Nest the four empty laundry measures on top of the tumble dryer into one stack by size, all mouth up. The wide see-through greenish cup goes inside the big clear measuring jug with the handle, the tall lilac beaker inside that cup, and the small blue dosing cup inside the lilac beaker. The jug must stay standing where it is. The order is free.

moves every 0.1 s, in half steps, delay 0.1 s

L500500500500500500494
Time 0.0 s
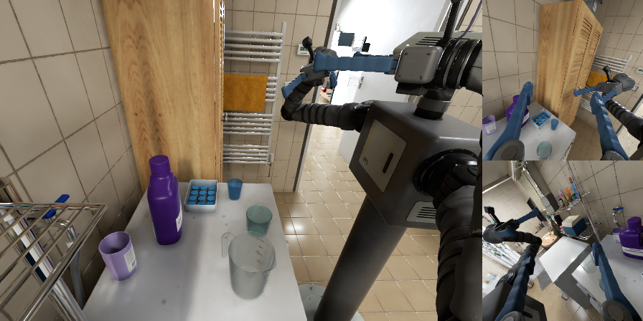C531 R549533408458521411419537546124e568584518 L548511368439509579579500561124e559563263

L494518504496500498500
L483546509489500491483
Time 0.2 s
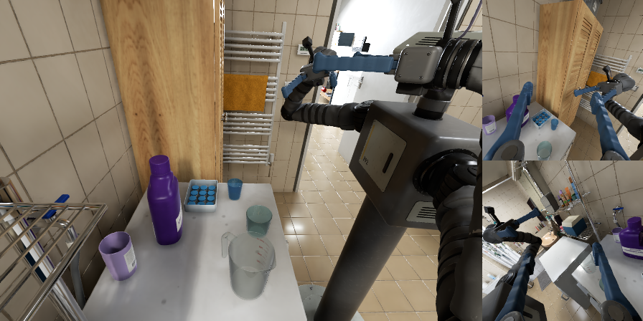C531 R549533408458521411419537546124e568584518 L548511368439509579579500561124e559563263

L469580516479500484500
L458608521472500478490
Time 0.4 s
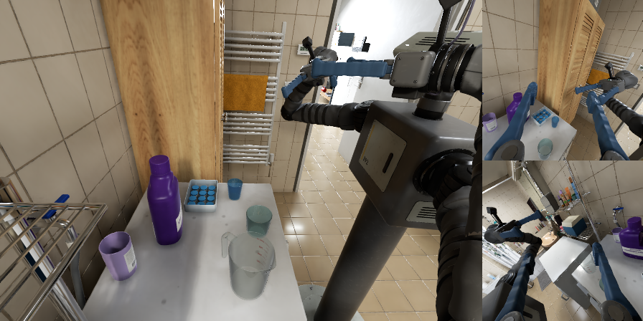C531 R549533408458521411419537546124e568584518 L547515369440514579579500561107e559563262

L454624525468500475500
L452634526466500473490
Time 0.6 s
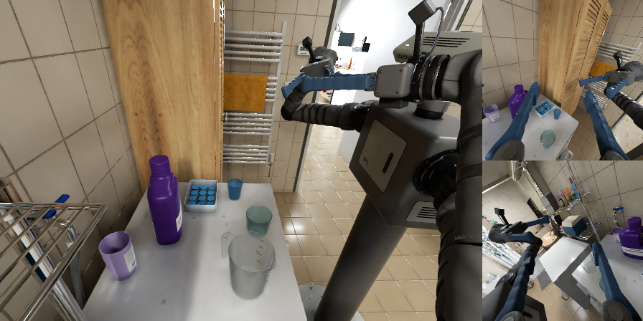C531 R549533408458521411419537546124e568584518 L544522370441521578579500561097e560565262

L456636525466500473500
L458636525464500473490
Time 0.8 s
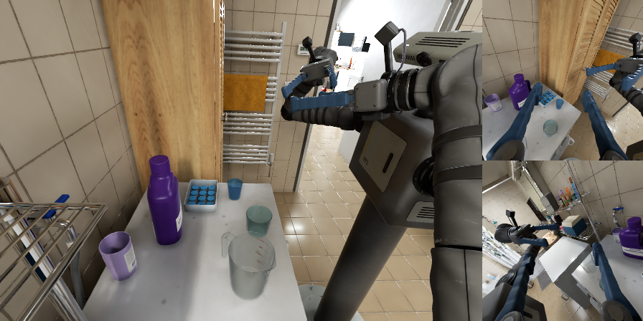C531 R549533407458521411419537547124e568584518 L539536373443536574579500561087e559566262

L462638525464500473500
L462638525464500473490
